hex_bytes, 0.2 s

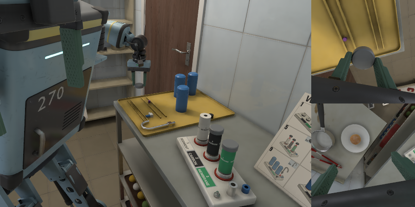R -121 104 222, 0 100 0, 30 0 95, 110. L -71 424 1089, 0 100 0, -100 0 9, 45. Base. Camera 536, 2 44 90, 100 -4 0

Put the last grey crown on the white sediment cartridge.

8008008008008008000008AB6E46248007DF832ADD800800800
